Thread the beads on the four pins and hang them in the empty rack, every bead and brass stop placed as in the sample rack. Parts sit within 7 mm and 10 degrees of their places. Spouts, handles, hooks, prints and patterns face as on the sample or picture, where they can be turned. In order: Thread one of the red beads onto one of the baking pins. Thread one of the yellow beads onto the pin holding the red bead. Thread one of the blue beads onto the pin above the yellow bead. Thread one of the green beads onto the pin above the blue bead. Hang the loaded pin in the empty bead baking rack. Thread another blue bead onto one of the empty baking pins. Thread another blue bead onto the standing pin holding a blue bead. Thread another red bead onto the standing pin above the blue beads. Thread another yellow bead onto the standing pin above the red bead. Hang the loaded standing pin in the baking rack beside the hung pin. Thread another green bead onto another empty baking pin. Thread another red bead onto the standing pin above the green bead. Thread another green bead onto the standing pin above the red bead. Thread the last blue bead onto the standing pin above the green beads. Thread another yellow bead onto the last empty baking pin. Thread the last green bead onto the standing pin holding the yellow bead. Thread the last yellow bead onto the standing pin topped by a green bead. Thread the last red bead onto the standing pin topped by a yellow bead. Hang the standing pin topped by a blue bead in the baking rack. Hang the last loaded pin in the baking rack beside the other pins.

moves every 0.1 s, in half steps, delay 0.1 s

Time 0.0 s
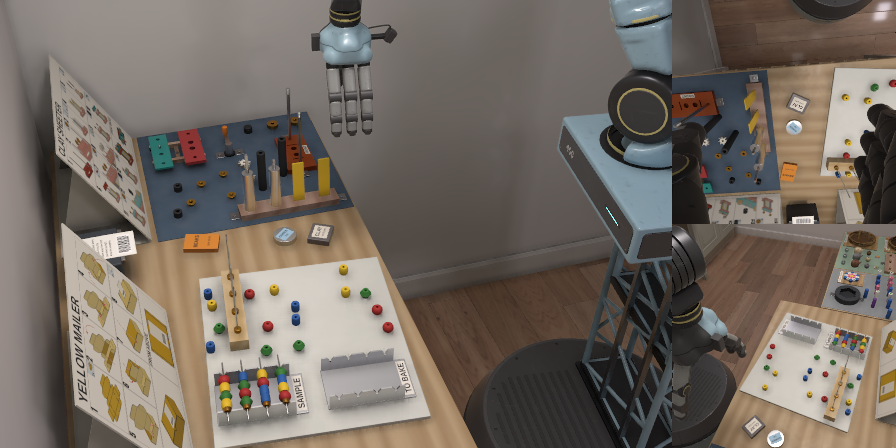C539 R501726624501600500516500401152t500408676i530590678m500590678r470590678e593587615

hold
Ri500503499r500503499
Ri500513494r500513494
Ri500520490r500520490
Ri500527483r500527483
Ri500521485r500521485
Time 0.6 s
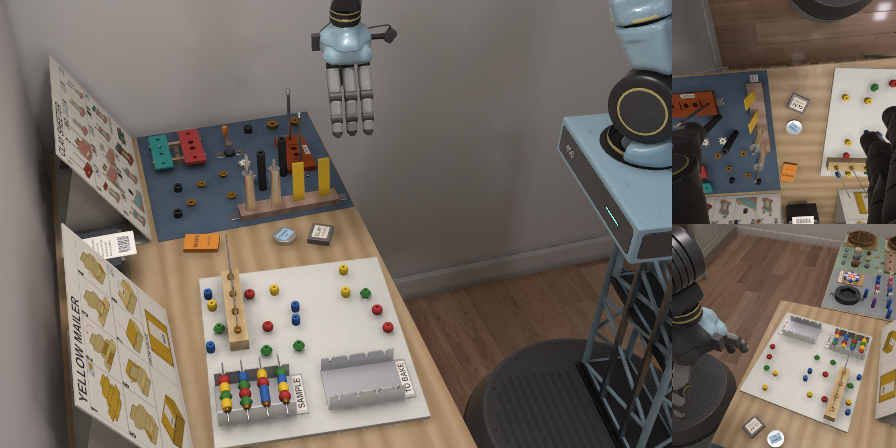C539 R501726624501600500516500401152t500408676i530606671m500590678r470606671e593587615

Ri500514489r500514489
Ri500507494r500507494
hold
hold
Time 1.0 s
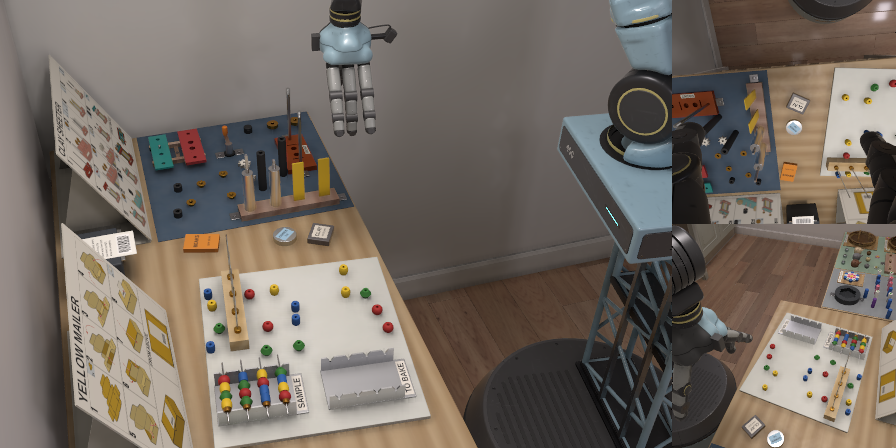C539 R501726624501600500516500401152t500407676i530624657m500590678r470624657e593587615

R503504492500504500500t500504500m500497500
R506512480500508500500t500507500m500493500
R507522468502512501500t500510500m500490500
R508526462502516501500t500510499m500490499
R510528456502518501500t500509499m500490499
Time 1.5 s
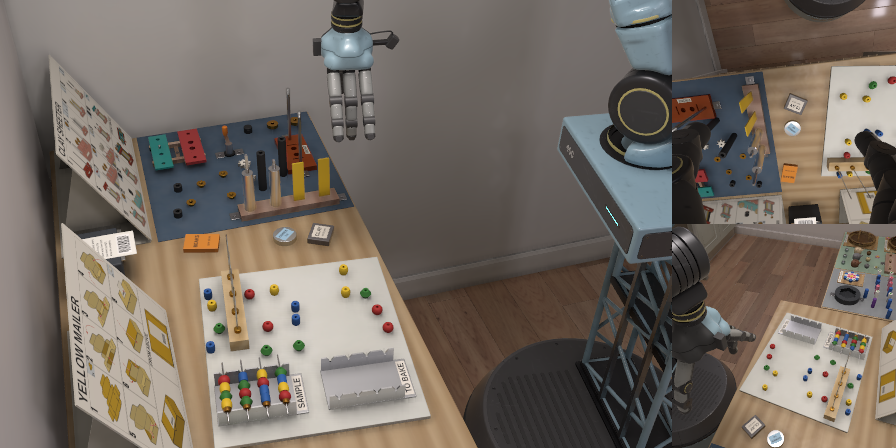C539 R502728621500600500511500401145t500414676i530625657m500583679r470625657e592587614

R510528456502518501500t500508500m500490500
R510530456502518501500t500507500m500490500
R512530457501518503500t500506500m500489500
R512528457501518503500t500507500m500489500
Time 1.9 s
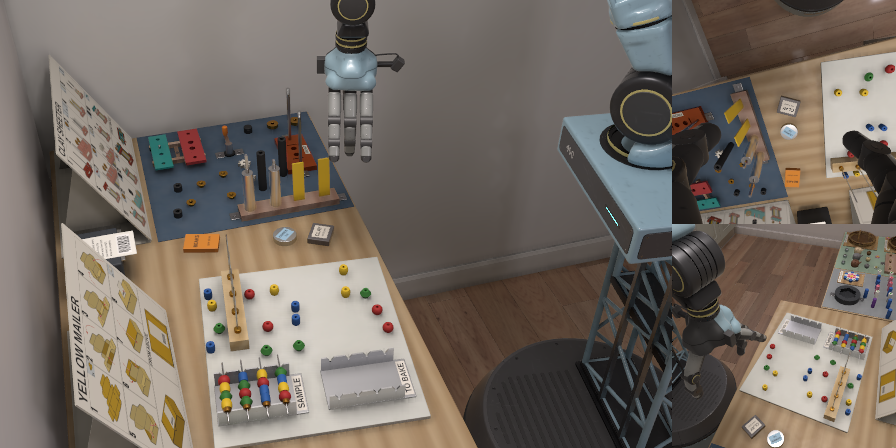C539 R504734612500600502496502400119t500426676i530625657m500568678r470625657e589587609

R512528457502518501500t500507500m500489500
R510530456502518501500t500508499m500489500
R510530456502518501500t500509500m500489500
R511528459501520503500t500509500m500489497
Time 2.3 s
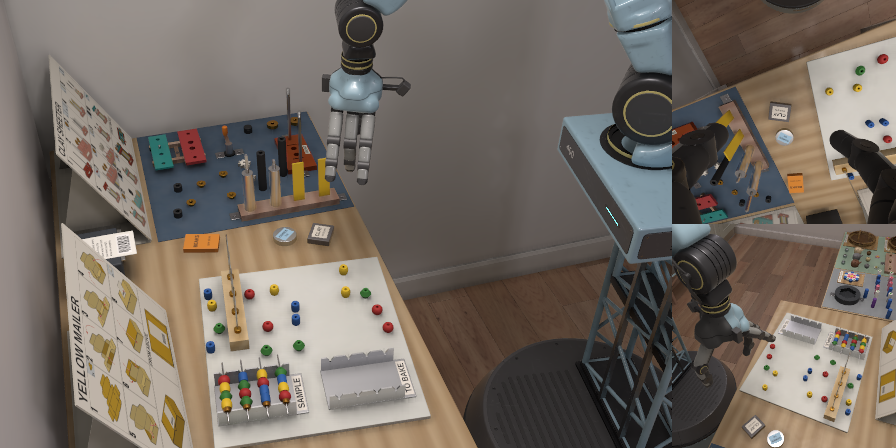C539 R506741603499600503484503401097t500434676i530625657m500554678r470625657e586587604

R512528457501518503500t500509500m500489492
R509530458501518503500t500509500m500489488
R510530456501518503500t500509500m500490486
R512530457501518503500t500509499m500490490
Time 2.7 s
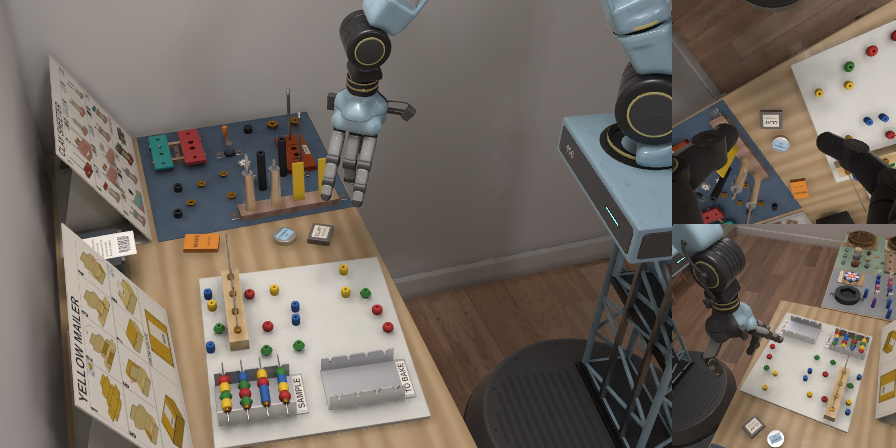C539 R508746595498600504471503404072t500444676i530625657m500539668r470625657e583588599

R511530459501518503500t500510495m500490495
R512530457500518500500t500511490m500492498
R510530456500518500500t500511485m500497499
R510530456501518503500t500510486m500497499
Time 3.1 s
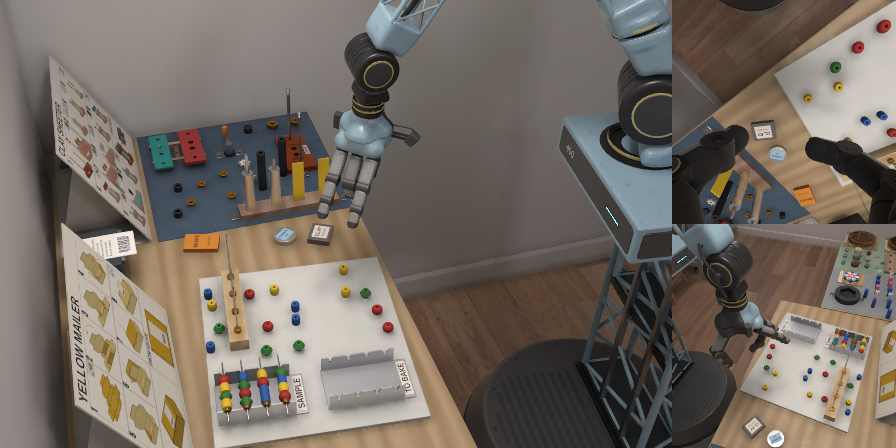C539 R511753586498600505458503409047t500457669i530625657m500528660r470625657e578590593

R509530458501518503500t500509491m500498500
R512530457501518503500t500508496
R511530459501518503500t500507499
R511530459501518503500t500496504i500499501m500496499r500499501
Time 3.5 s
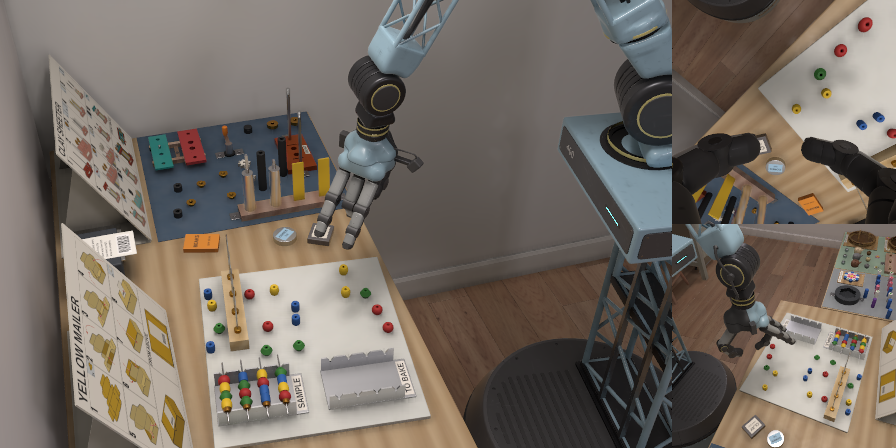C539 R512758579497600506448503415035t500467657i530625657m500526660r470625657e575591588

R511530459501518503500t500503501i500501500m500500501r500501500
R511532459501518503500m500501500
R511532459501518503500
R511530459501518503500i500499501r500499501
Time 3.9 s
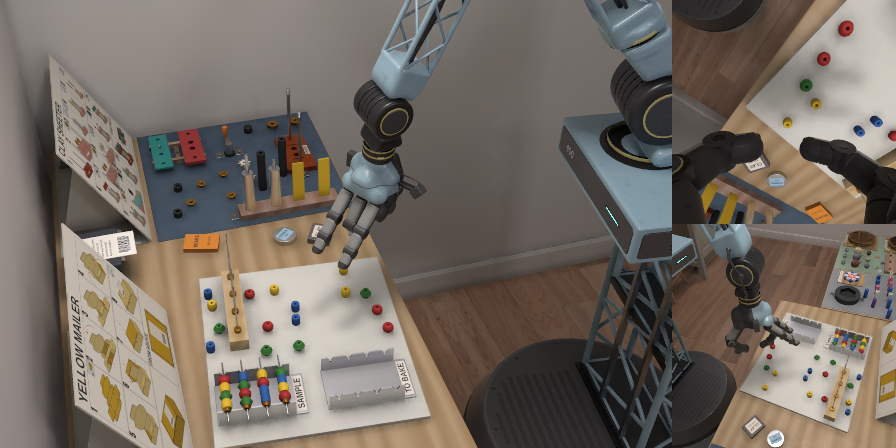C539 R515765570496600507436503423031t500471658i530625657m500525660r470625657e571594576

R511530459501518503500
R511532459501518503500
R511532459501518503500
R511532459501518503500
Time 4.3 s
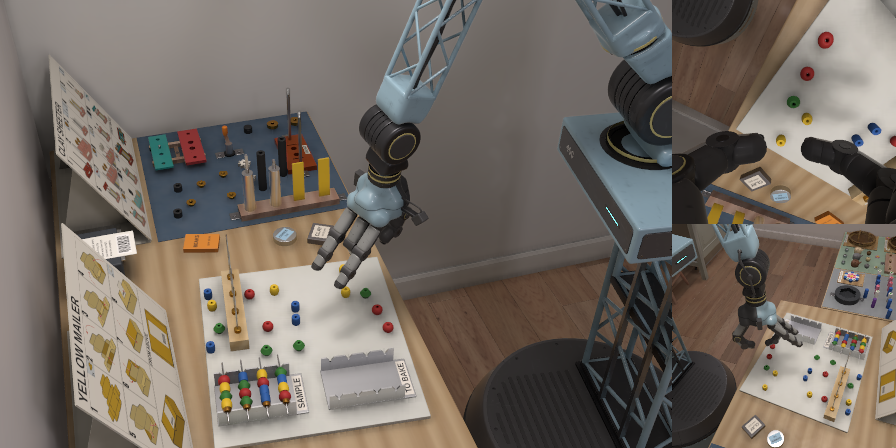C539 R517771561495600508427502432030t500472658i530624657m500526660r470624657e567598566

R511532459501518503500
R511532459501518503500
R511532459501518503500
R511532459501518503500
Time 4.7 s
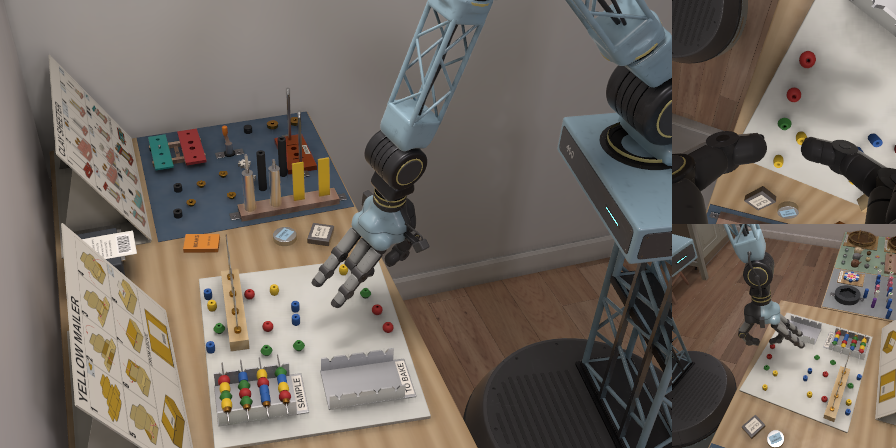C539 R518777554494599509419501441030t500472658i530624657m500526660r470624657e566601557

R509534461501518503500
R509534461499518504500
R510536463499518504500
R511536462499516504500
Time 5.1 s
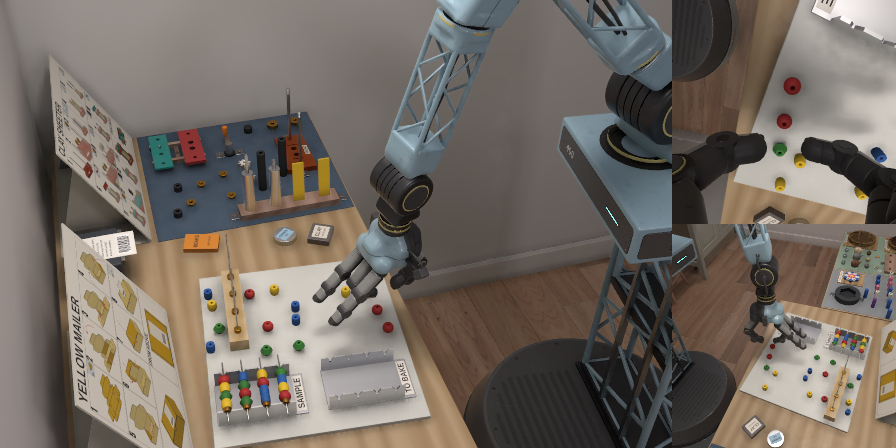C539 R521785545493599511412499453030t500472658i530624657m500526660r470624657e564608543

R509538465501516503500
R507536468501516503500
R506536477501516503500
R504526486501512503500
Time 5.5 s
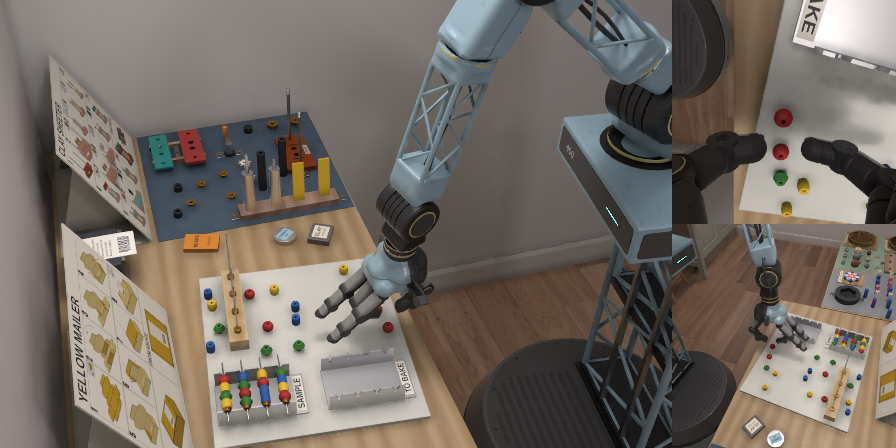C539 R522792539493599512407497464030t500472658i530624657m500526660r470624657e563614533

hold
hold
hold
R500500500
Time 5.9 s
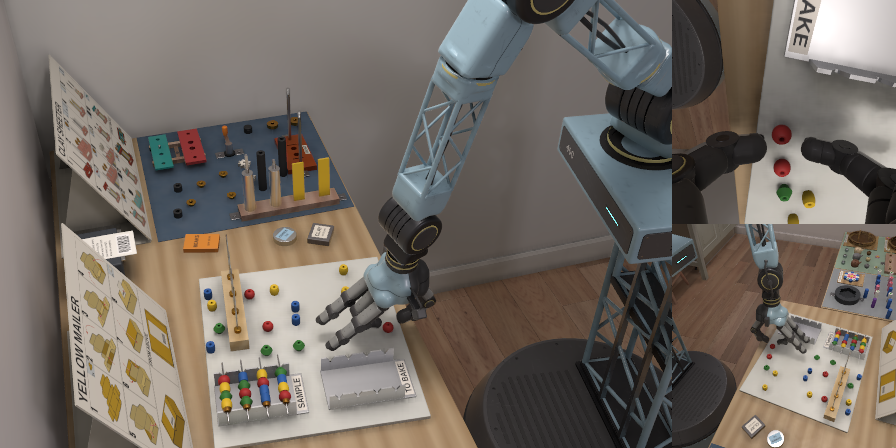C539 R523795538492599512405497468030t500472658i530624657m500526660r470624657e563616531

R500502500
R499512504
R499520509
R498524506
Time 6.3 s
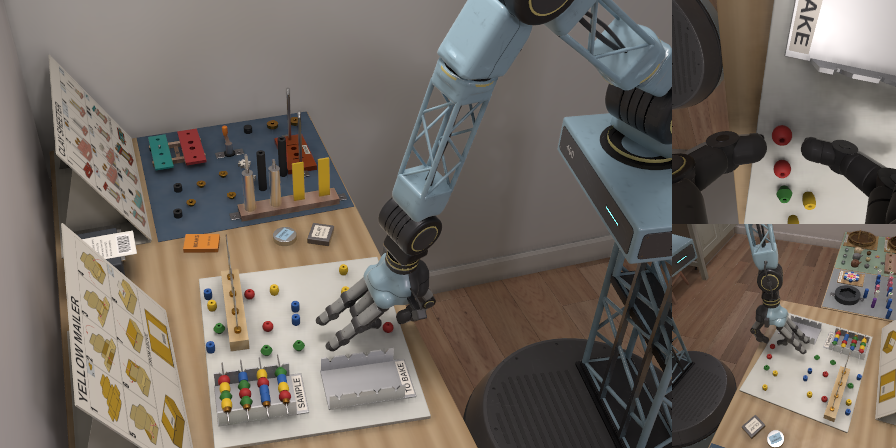C539 R523797538492599512405497468030t500472658i530624657m500526660r470624657e561617530

R499518502
R500510500
hold
hold
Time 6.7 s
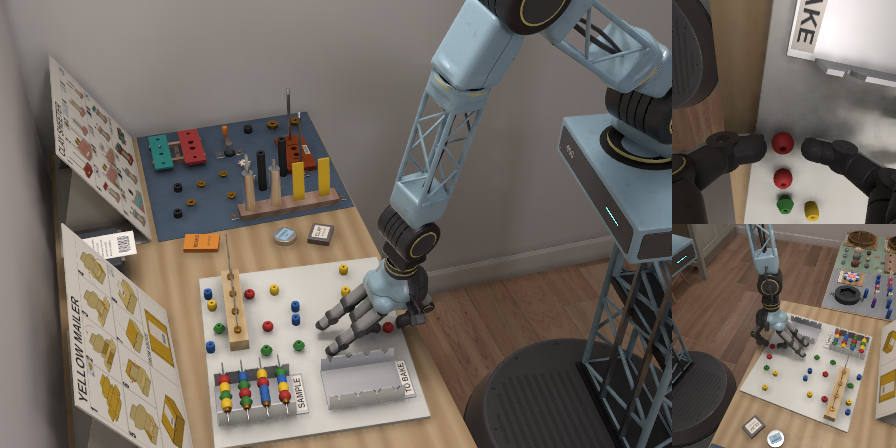C539 R522799538492599512405497468030t500472658i530624657m500526660r470624657e560620530

Rt500503500m500496500
Rt500507500m500493500
Rt500510500m500490500
Rt500500499m500499499
Rt500501499i500497503m500496498r500497503
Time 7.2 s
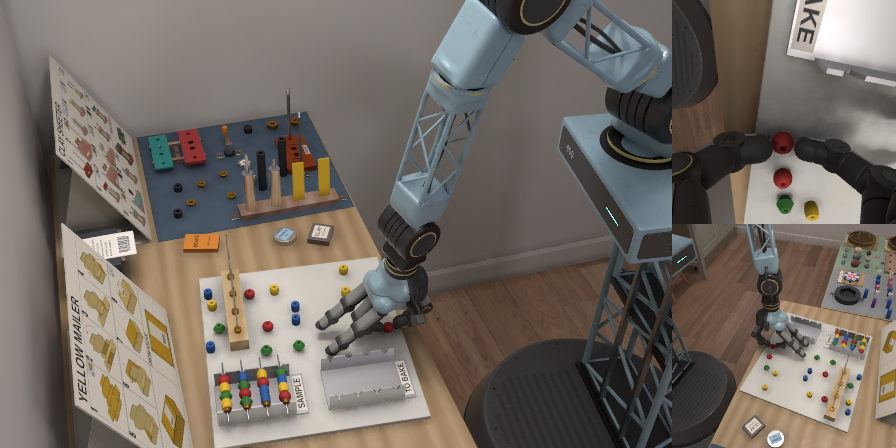C539 R522799538492599512405497468017t500478658i530624657m500519659r470624657e560619530

Rt500499500i500500499m500498500r500500499
Rt500503500i500501499m500496501r500501499
Rt500504500
Rt500505500m500500501
Rt500501499i500498501m500498498r500498501
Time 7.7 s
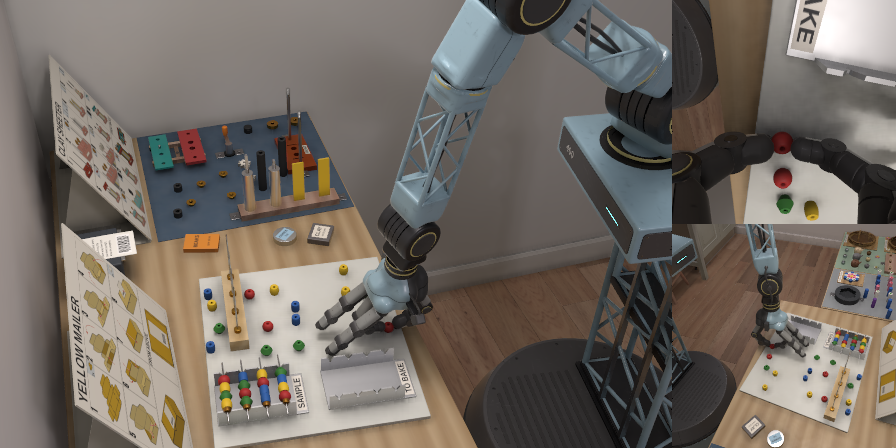C539 R522799538492599512405497468014t500479658i530625657m500517660r470625657e560619530

Rt500502498i500494505m500494497r500494505
Ri500493506r500493506
R500494500t500503498i500492506m500493497r500492506
R502482501i500492506r500492506
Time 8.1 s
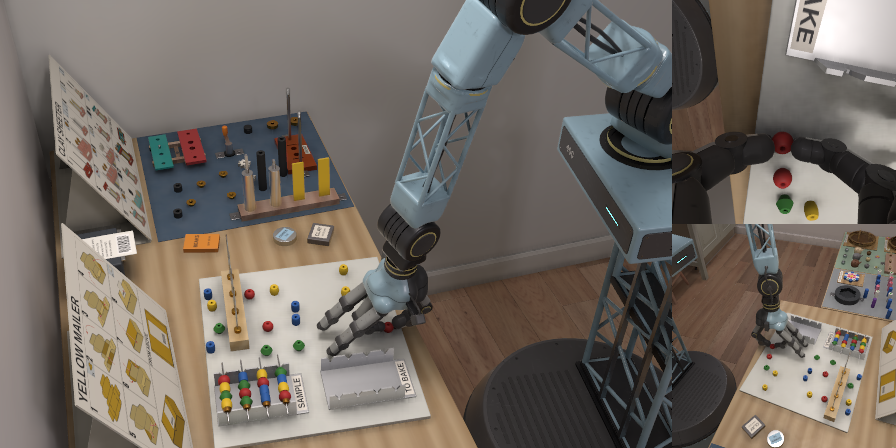C539 R522799538492599512405497468014t500479658i530620661m500516660r470620661e560619530

R497462501498506499500t500504498i500492506r500492506
R493442500498512499500i500492505r500492505
R478422500498522499500i500492505r500492505
R465408498500528500500i500492505r500492505
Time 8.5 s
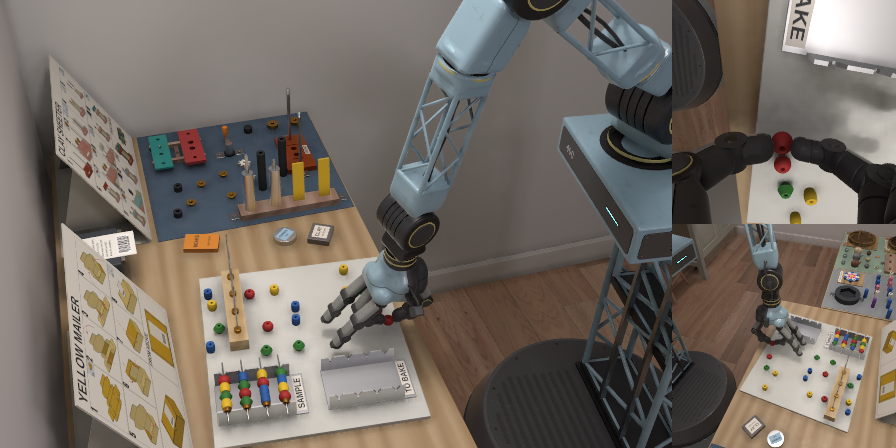C539 R521791539493599512404497473014t500479658i530609669m500516660r470609669e565611535

R446406495500530500500i500492505r500492505
R430412494500530500500i500492504r500492504
R416424492500532500500
R406436490500532500500i500495502r500495502
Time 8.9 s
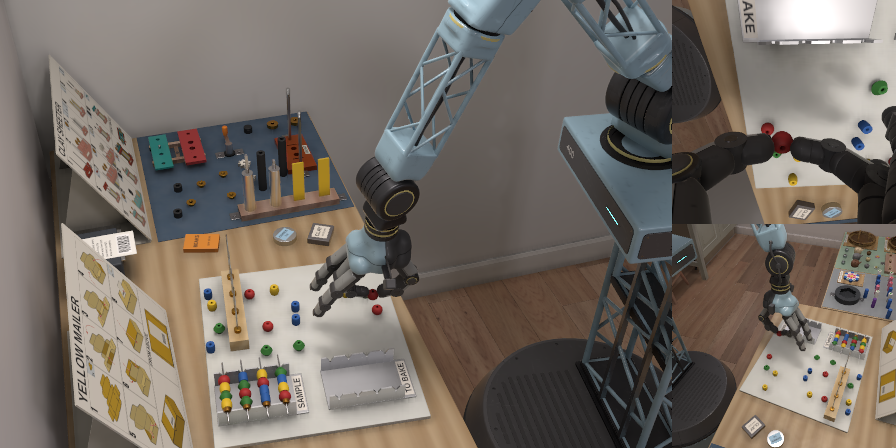C539 R510773538495599513400496493014t500479658i530599674m500516660r470599674e571604540

R400446491500532500500
R396456491500530500500
R393462491500530500500
R388468491500530500500
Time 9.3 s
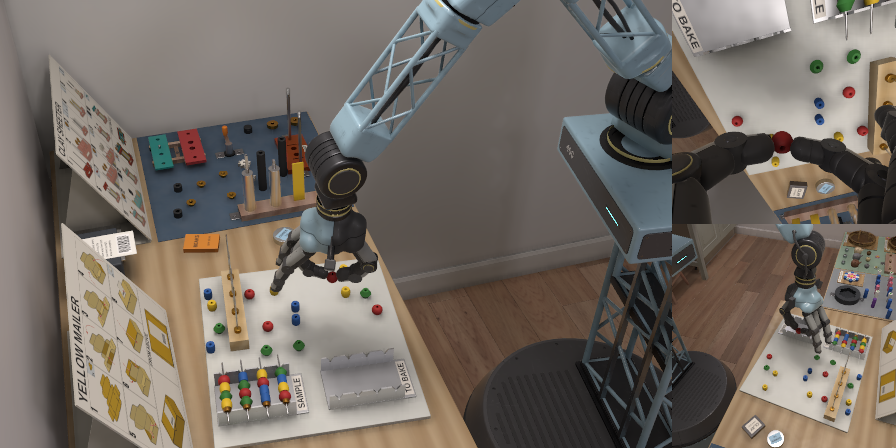C539 R490762535499599513401497516014t500479658i530596676m500516660r470596676e566608539

R387476490502530501500
R387482490502526501500
R391488490502516501500
R396494491
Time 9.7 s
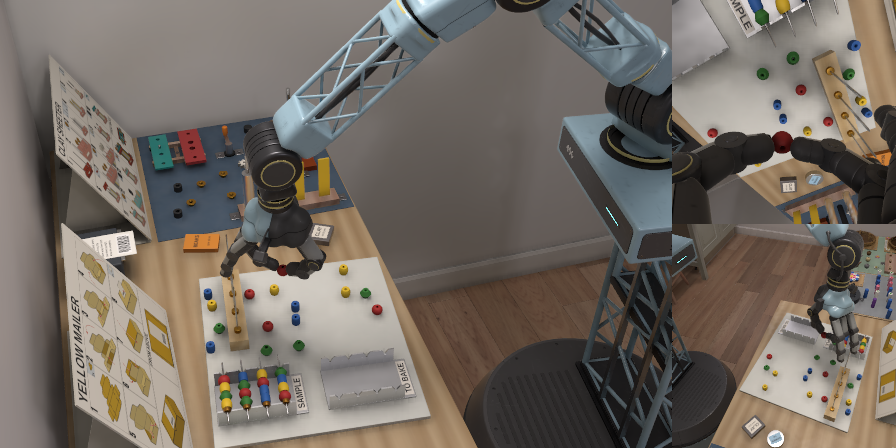C539 R467757533502599514406497535014t500479658i530596676m500516660r470596676e555619537

R413502493
R438506492499500502500
R466506497
R487504498
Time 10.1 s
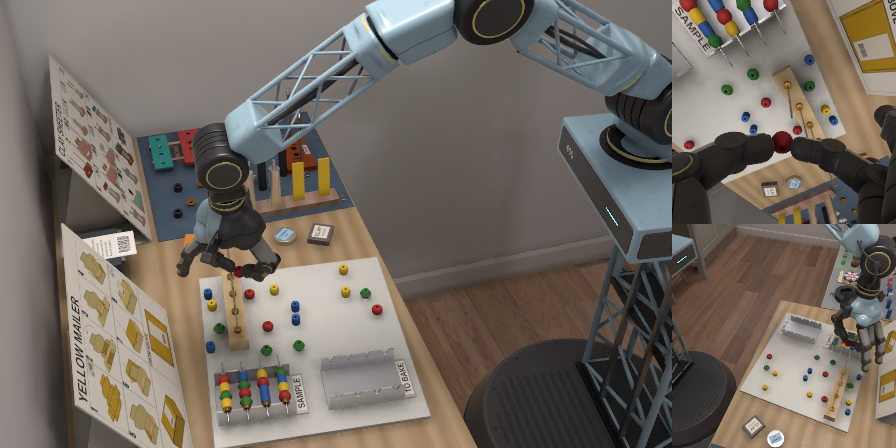C539 R451757532503599515407497536014t500479658i530596676m500516660r470596676e547629537

hold
R500500500
hold
R500502500
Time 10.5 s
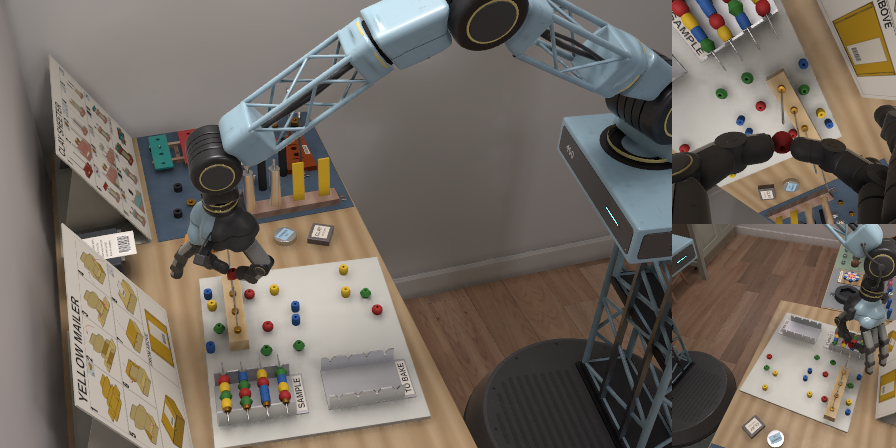C539 R451758532502599514407497536014t500479658i530596676m500516660r470596676e547629537

R500512500
R500522500
R500526500
R500526500
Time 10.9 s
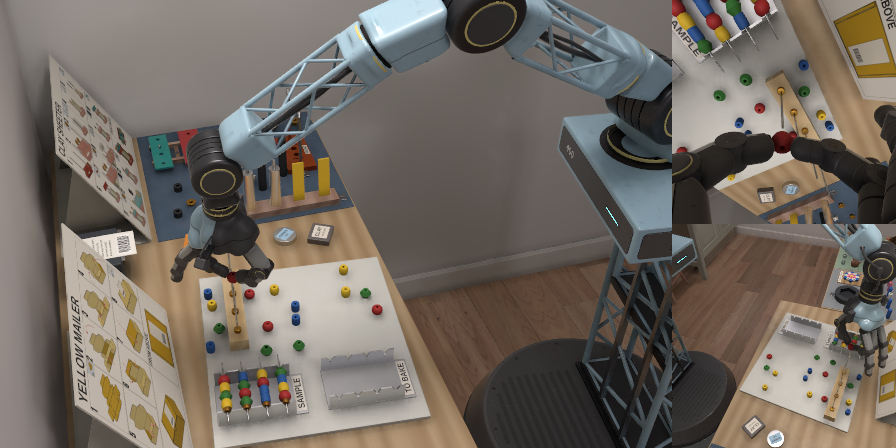C539 R450761532502599514407497536014t500479658i530596676m500516660r470596676e546631537

R500524500
R500526500
R500534500
R500546500
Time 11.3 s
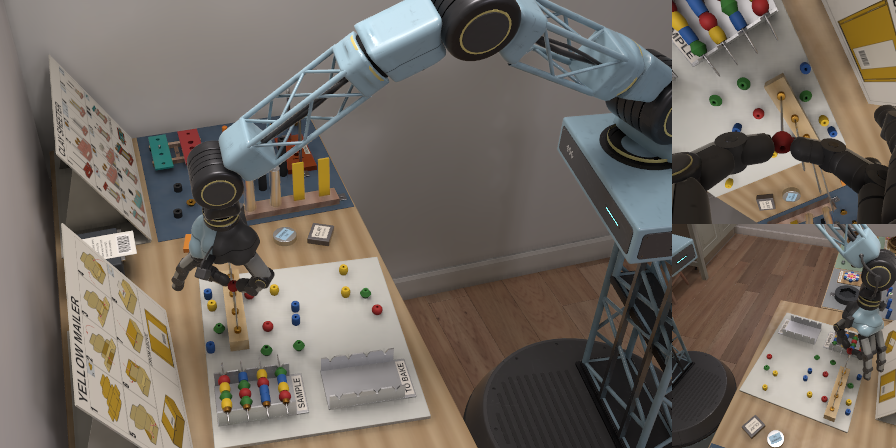C539 R450767532502599514407497536014t500479658i530596676m500516660r470596676e544634536

R500562500
R500570500
R502574501
R502572501
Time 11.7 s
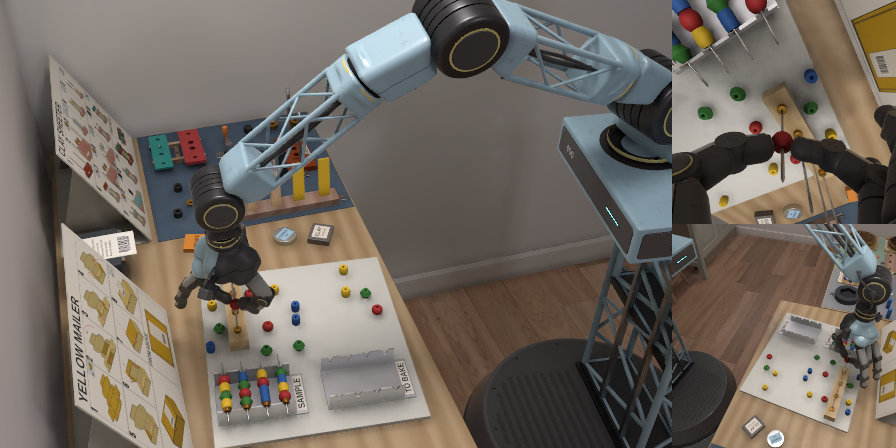C539 R450780531502599514407497536014t500479658i530596676m500516660r470596676e540642535

R502560501
R500544500t500503498m500496498
R500522500t500501500m500499500
Rt500499500m500501500
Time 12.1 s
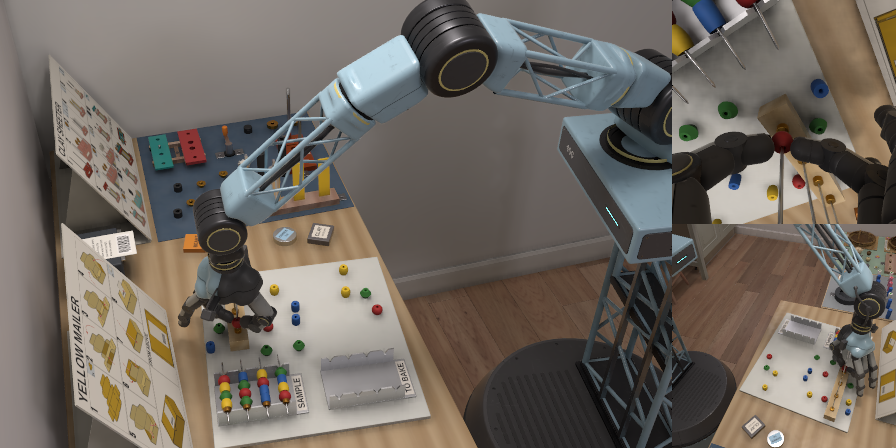C539 R451790532502599515407497536014t500479658i530596676m500516660r470596676e537648534

hold
Rt500498500m500502500
Rt500496500i500514493m500506500r500514493
Rt500494500i500517491m500507500r500517491
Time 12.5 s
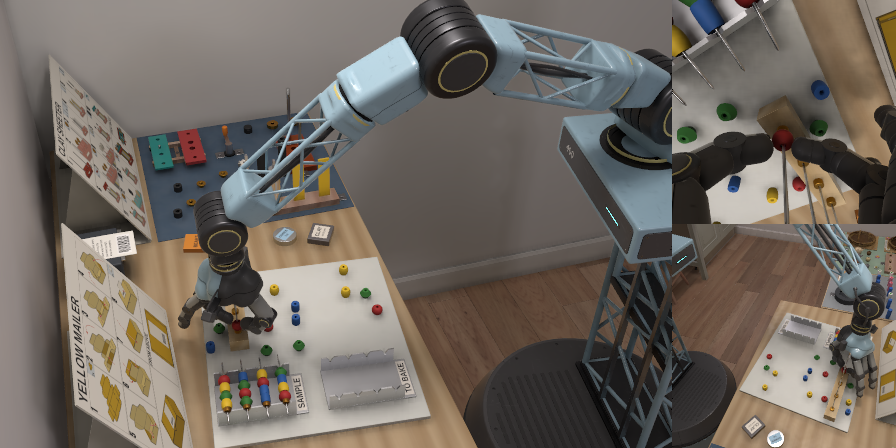C539 R451790532502599514407497536018t500477658i530599674m500519660r470599674e537647534

Rt500496500i500519488m500506500r500519488
Ri500514490r500514490
Ri500512491r500512491
Ri500508493r500508493
